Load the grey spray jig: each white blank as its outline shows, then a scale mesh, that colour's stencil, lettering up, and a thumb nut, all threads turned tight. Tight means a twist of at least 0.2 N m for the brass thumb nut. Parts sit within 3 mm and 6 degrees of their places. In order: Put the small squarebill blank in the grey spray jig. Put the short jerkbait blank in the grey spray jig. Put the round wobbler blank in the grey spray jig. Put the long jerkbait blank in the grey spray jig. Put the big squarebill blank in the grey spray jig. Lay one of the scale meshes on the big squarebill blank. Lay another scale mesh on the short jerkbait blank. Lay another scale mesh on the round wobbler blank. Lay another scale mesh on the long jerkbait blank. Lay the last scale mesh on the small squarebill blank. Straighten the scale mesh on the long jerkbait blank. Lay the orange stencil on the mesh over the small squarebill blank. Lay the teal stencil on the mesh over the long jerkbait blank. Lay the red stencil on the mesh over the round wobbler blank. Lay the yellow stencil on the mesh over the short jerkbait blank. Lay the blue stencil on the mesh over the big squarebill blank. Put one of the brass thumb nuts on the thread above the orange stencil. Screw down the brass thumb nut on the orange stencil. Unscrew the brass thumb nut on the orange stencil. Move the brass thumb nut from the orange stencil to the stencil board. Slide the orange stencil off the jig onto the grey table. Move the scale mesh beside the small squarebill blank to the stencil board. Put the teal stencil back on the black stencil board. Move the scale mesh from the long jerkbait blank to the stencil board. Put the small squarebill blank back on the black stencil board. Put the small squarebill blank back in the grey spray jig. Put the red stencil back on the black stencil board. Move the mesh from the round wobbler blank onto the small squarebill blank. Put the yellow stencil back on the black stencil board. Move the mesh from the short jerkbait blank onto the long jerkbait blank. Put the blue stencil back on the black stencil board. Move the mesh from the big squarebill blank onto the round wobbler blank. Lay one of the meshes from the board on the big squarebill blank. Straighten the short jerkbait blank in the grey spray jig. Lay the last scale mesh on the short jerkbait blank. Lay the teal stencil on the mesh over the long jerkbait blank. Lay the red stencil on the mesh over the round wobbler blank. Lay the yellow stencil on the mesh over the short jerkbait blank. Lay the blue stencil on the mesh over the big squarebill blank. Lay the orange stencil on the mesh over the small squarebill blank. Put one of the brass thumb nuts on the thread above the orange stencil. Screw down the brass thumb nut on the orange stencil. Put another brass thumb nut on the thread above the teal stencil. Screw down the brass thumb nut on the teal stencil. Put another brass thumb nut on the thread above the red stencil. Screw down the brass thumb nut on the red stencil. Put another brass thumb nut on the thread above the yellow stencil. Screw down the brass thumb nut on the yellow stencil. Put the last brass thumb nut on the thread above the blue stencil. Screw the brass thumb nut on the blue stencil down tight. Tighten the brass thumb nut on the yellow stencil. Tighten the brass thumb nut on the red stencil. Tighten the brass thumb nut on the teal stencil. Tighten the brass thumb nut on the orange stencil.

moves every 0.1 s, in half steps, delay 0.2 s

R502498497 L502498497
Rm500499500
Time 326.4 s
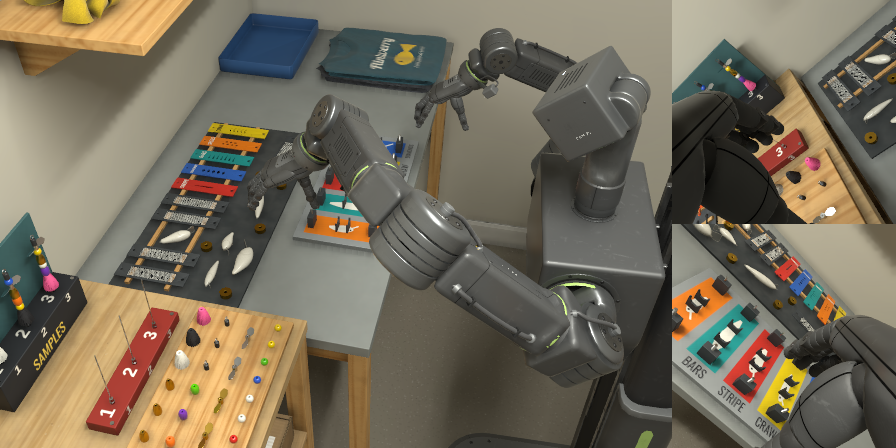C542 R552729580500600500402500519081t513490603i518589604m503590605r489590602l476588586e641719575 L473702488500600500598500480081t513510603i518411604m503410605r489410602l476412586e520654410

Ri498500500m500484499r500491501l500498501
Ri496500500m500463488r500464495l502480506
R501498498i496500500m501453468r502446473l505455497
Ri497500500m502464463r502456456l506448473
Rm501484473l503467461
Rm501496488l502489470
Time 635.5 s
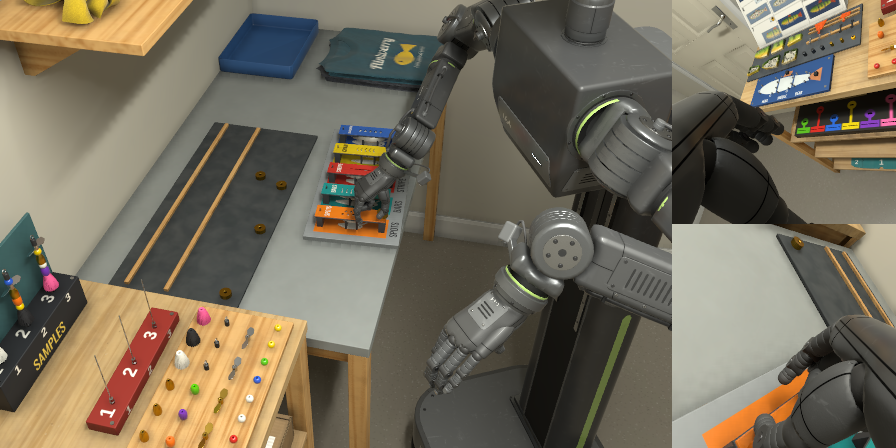C542 R513770552500600499405500469017t514521601i512565605m505537563r492534556l482533550e567698624 L535690393500600500592500540081t513510603i518411604m503410605r489410602l476412586e627665384

hold
hold
hold
Rt488487500
hold
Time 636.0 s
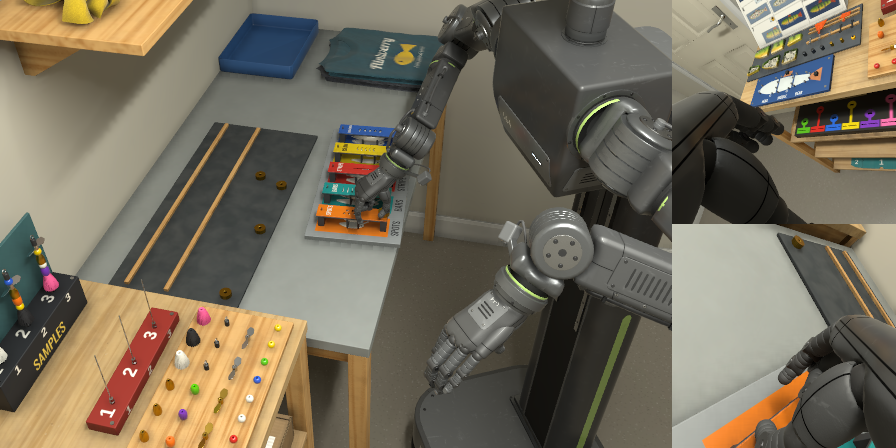C542 R513770552501600499405500469020t512518601i512565605m505537563r492534556l482533550e567698624 L535690393500600500592500540081t513510603i518411604m503410605r489410602l476412586e627665384

hold
Rt490489499
hold
hold
Rt491490500
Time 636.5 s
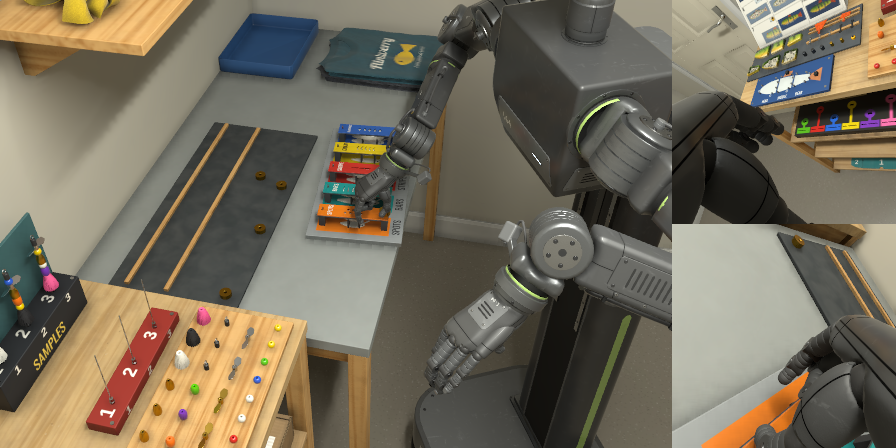C542 R513770552501600499405500469023t511516601i512565605m505537563r492534556l482533550e567698624 L535690394500600500592500540081t513510603i518411604m503410605r489410602l476412586e627665384

Rt492490500
Rt493491500
hold
Rt494492500
hold
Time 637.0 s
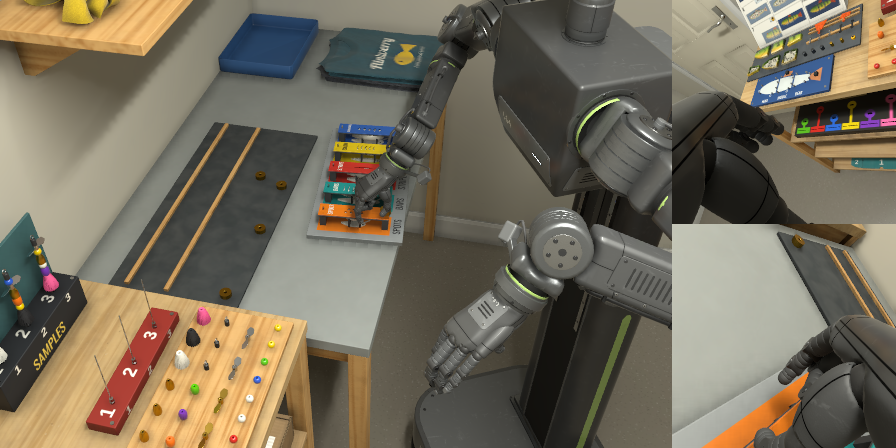C542 R513770553501600499405500469024t510514601i512565605m505537563r492534556l482533550e567698624 L535690393500600500592500540081t513510603i518411604m503410605r489410602l476412586e627665384

Rt495494500
Rt496494500
Rt496495500
R496498495t497496500
R488494486502500501500t498496500
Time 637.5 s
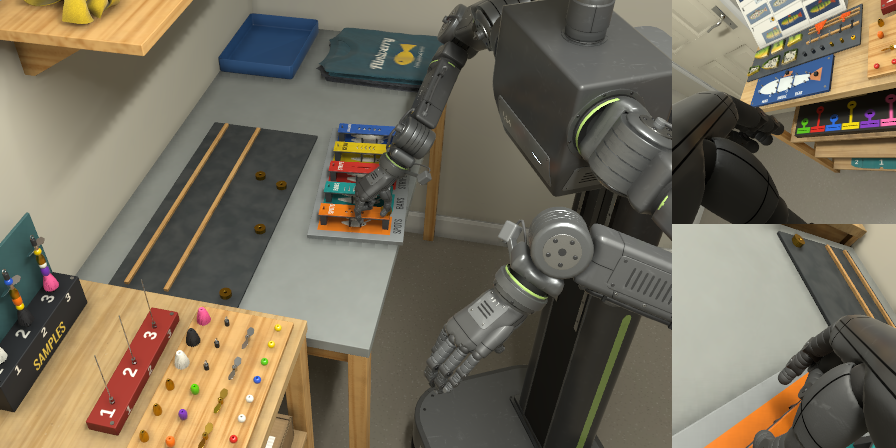C542 R513770553501600499405500469026t510513602i512565605m505537563r492534556l482533550e567698624 L535690394500600500592500540081t513510603i518411604m503410605r489410602l476412586e627665384

R483492480t499498500
R483492480t503502502
R487494481t504504502
R489492485t504504502
R493486492t502503501
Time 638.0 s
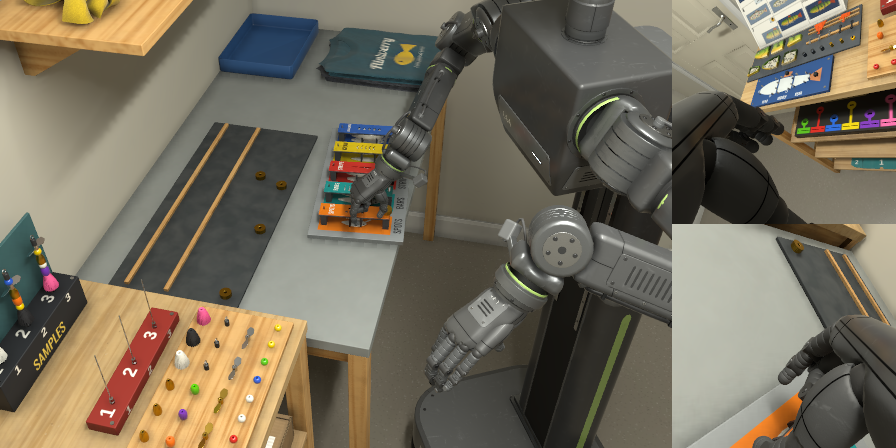C542 R510769549500600500405500469027t510511603i512565605m505537563r492534556l482533550e566702621 L535690394500600500592500540081t513510603i518411604m503410605r489410602l476412586e627665384

R498478499
R505474504
R511472508
R511480508
hold
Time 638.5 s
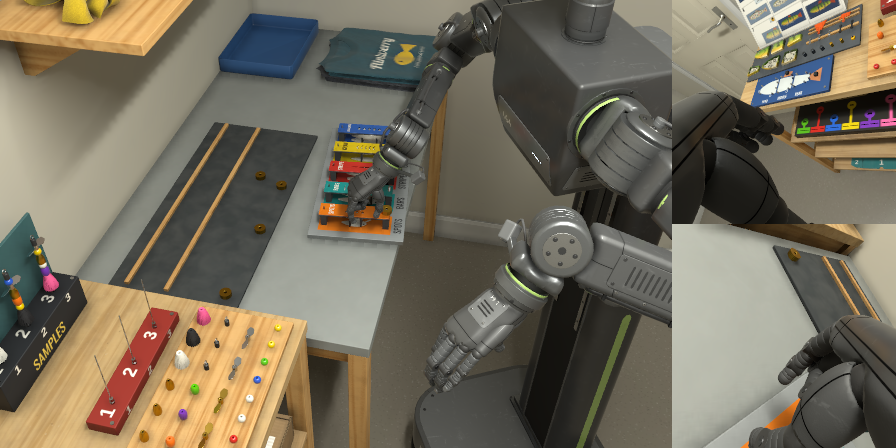C542 R510765549500600500405500469024t512514604i512565605m505537563r492534556l482533550e564701622 L535690394500600500592500540081t513510603i518411604m503410605r489410602l476412586e627665384

hold
hold
R498496503500498500500
R490496507500496500500
R468496516500488500500
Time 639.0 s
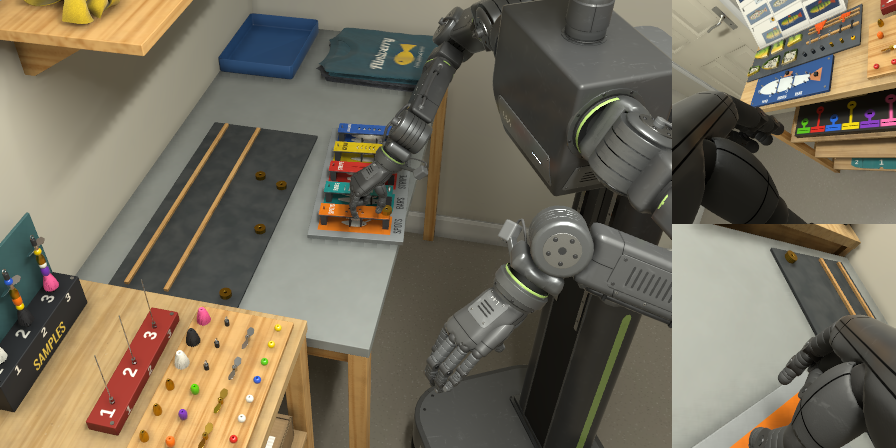C542 R511763549500600500405500469024t512514604i512565605m505537563r492534556l482533550e564699623 L535690394500600500592500540081t513510603i518411604m503410605r489410602l476412586e627665384

R444498526500478500500
R421500536500464500500
R407502546500452500500
R404500556499444502500
R410498565497442500500
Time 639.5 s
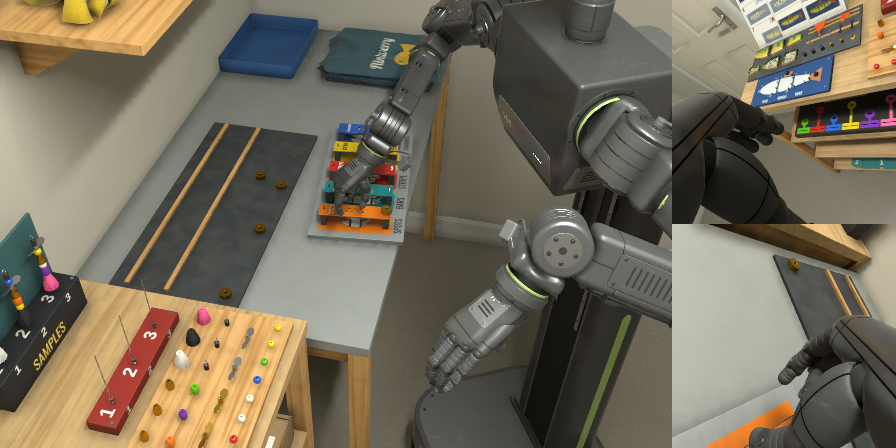C542 R498764555501600501413501451024t512514604i512565605m505537563r492534556l482533550e555692625 L535690394500600500592500540081t513510603i518411604m503410605r489410602l476412586e627665384

R436496577496442502500
R463496584498444503500
R502496588498444503500
R536498586498440503500
R568498580496438502500
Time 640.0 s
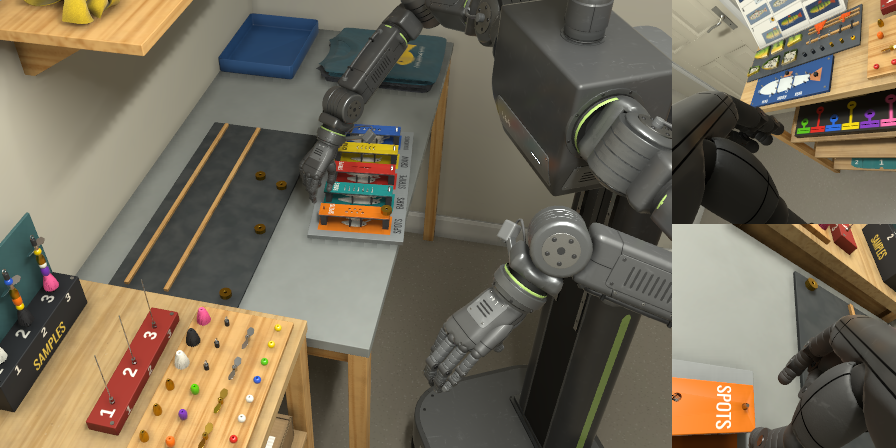C542 R486764571501600500441501419024t512514604i512565605m505537563r492534556l482533550e547678627 L534690394500600500592500540081t513510603i518411604m503410605r489410602l476412586e627665384

R585498570496440502500
R589500561497446500500
R585506553497456500500
R566512539498470499500
R543516522498482499500
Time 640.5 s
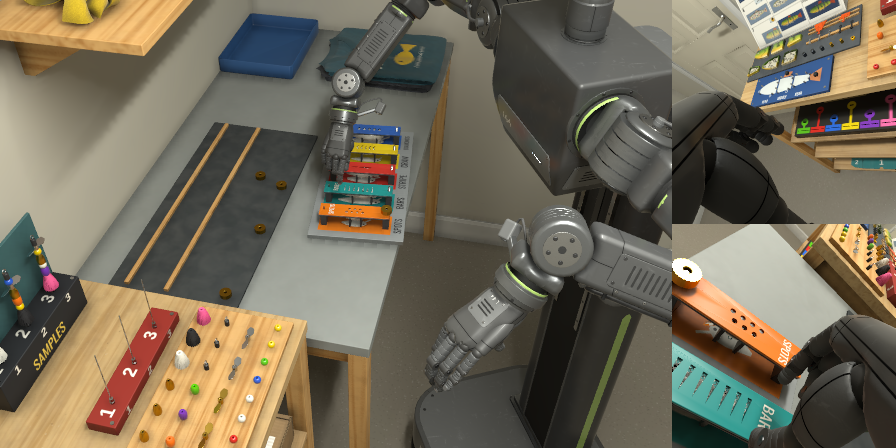C542 R502764586499600499478499402024t512514604i512565605m505537563r492534556l482533550e551668631 L535690394500600500592500540081t513510603i518411604m503410605r489410602l476412586e627665384

R523512509
hold
R504502501
hold
hold
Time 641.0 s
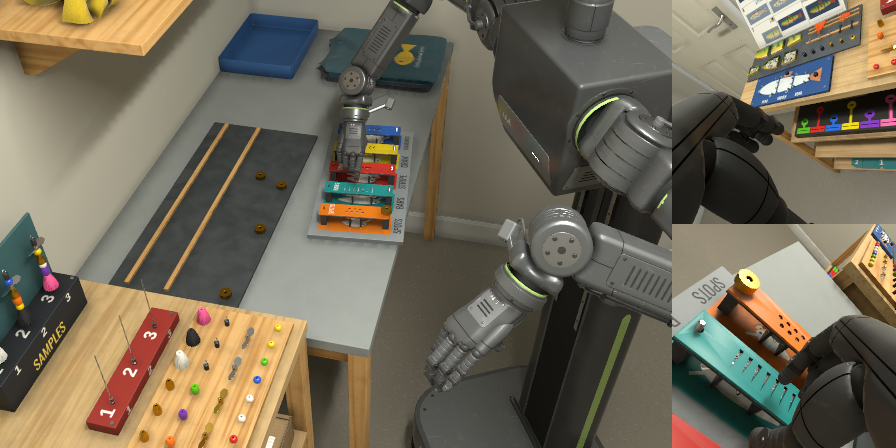C542 R507767589500600498486498401024t512514604i512565605m505537563r492534556l482533550e551667631 L534690394500600500592500540081t513510603i518411604m503410605r489410602l476412586e627665384

hold
R499498512
R497498528
R492498558
R487498585
R486498617
R491500635
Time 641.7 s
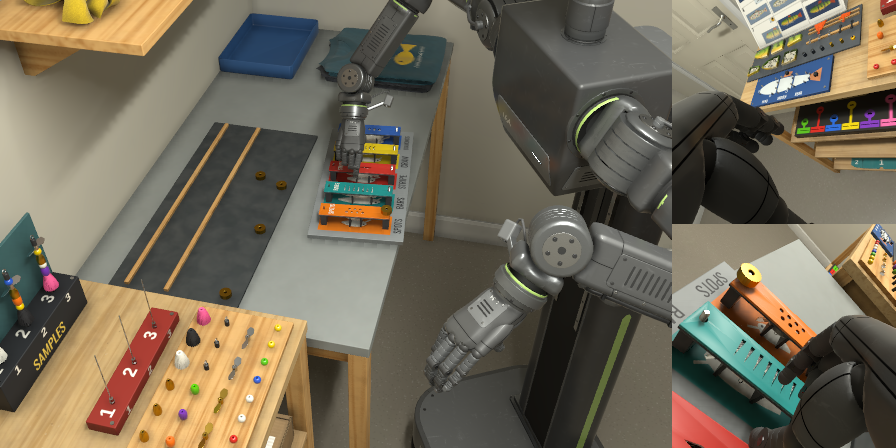C542 R506767595500600498486498401024t512514604i512565605m505537563r492534556l482533550e551666631 L534690394500600500592500540081t513510603i518411604m503410605r489410602l476412586e627665384

R502500646
R515500648
R534498646
R547498642
R555498627
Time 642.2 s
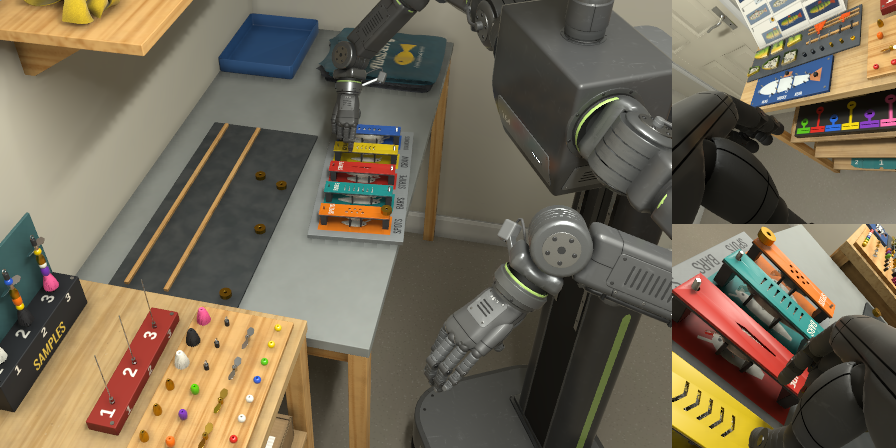C542 R505767624500600498486498401024t512514604i512565605m505537563r492534556l482533550e552670631 L534690394500600500592500540081t513510603i518411604m503410605r489410602l476412586e627665384

R554500609
R544500582
R534502555
R520502530
hold
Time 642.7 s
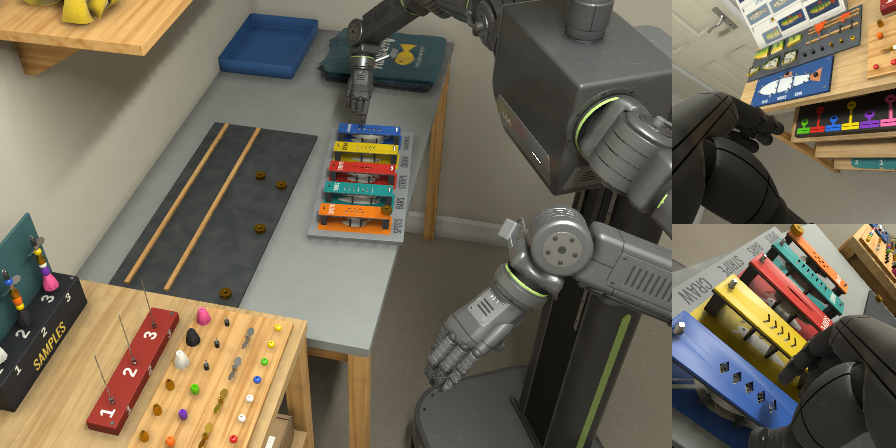C542 R514766649499600498486497401024t512514604i512565605m505537563r492534556l482533550e553679629 L535690394500600500592500540081t513510603i518411604m503410605r489410602l476412586e627665384

hold
hold
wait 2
R501498498
hold
R500498497
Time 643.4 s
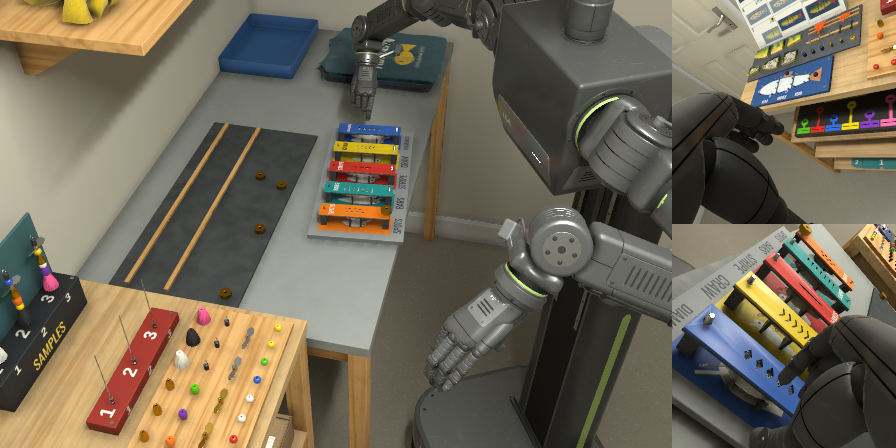C542 R516767651500600498486498401024t512514604i512565605m505537563r492534556l482533550e553681629 L535690394500600500592500540081t513510603i518411604m503410605r489410602l476412586e627665384

hold
R501498498
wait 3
Rt500497501i501504501m500500503
Rt500490501i503512501m499504518
Rt500482500i504516500m498523536
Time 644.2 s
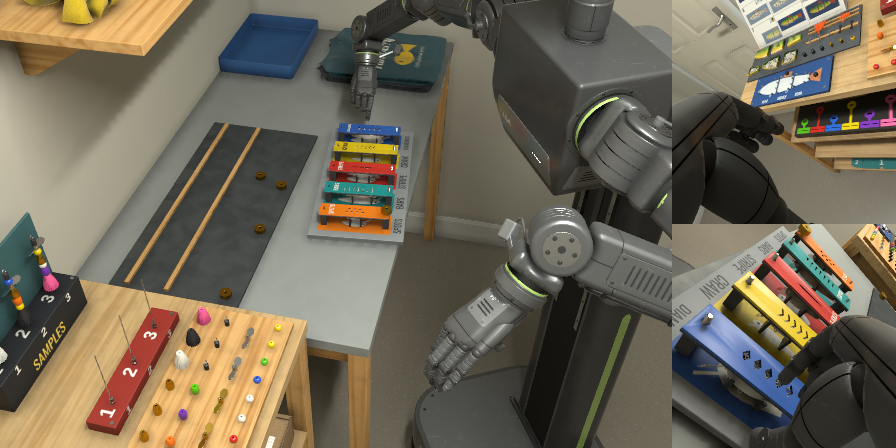C542 R516767651500600498486498401024t512514604i512565605m505537563r492534556l482533550e553680629 L535690394500600500592500540081t513510603i518411604m503410605r489410602l476412586e627665384

Rt500480498i505519498m499544537
Rt500484498i505514498m500547524
Rm502531507
Rm502515500
hold
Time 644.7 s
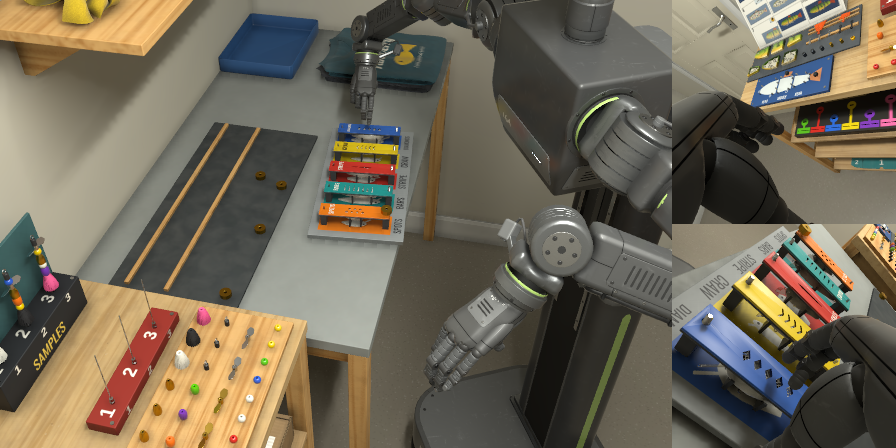C542 R516767651500600498486498401081t512491604i519589604m504580606r492534556l482533550e553680629 L535690394500600500592500540081t513510603i518411604m503410605r489410602l476412586e627665384

Rm500503500
R501498498t500507501i500497501m500497500
R503492492t500513501i500492501m500490500
R503488482t500516501i500489501m500488500
R503488472t500513500i500488500m500488500
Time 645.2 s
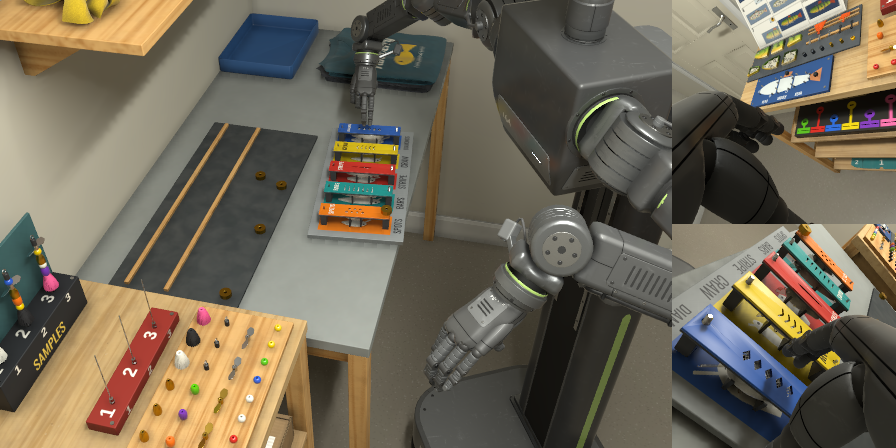C542 R516767651500600498486498401081t512493604i520588605m505587605r492534556l482533550e553680629 L535690394500600500592500540081t513510603i518411604m503410605r489410602l476412586e627665384

R504492464500498500500t500513500i500489500m500488500e509456512
R505496459t500507500i500489500m500488500e510462510
R505496456t500506500i500499500m500499500e508464509
R505496456t501514498i500496500m500496499r500500498l500500499e507468510
R504500451499498502500t500502500i500496500m500497500r499500500l500499500e516478509
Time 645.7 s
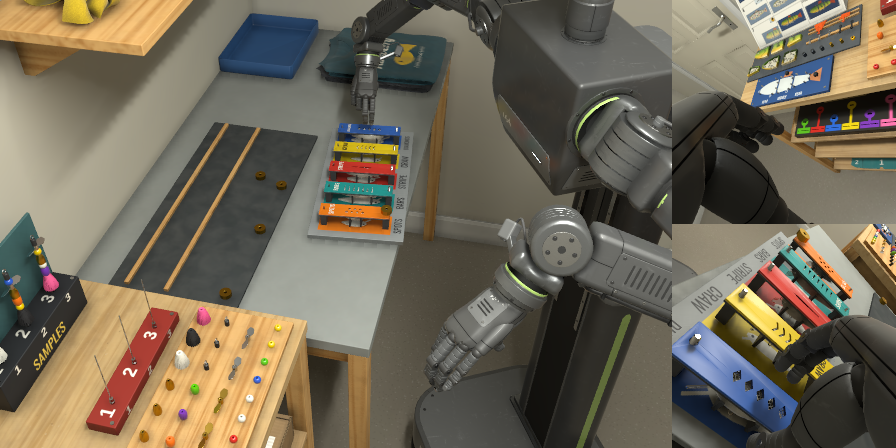C542 R516765644500600499487499401045t512512604i520569606m505568605r492534556l482533550e555671632 L535690394500600500592500540081t513510603i518411604m503410605r489410602l476412586e627665384

R505500446499496502500l500499500e537494510
R506498445t500498501i500499500m500499501r500500501l500500501e557508510
R505494449502496501500t500497500i500498500m500499500e563518509
R503494448e555520506
R503496445t500498500e545514503
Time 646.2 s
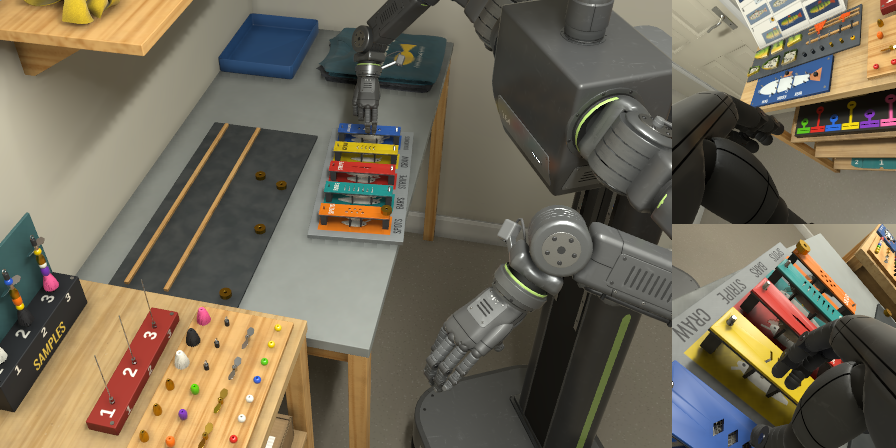C542 R517766633500600498489498401038t512516604i520566606m505566605r492534555l482532550e562669633 L534690394500600500592500540081t513510603i518411604m503410605r489410602l476412586e627665384

R505498419500496500500e544518500
R506498383500492500500e550526497
R508498354500490500500e552538493
R510498341499490502500e545548489
R509498335500490503500e533558485
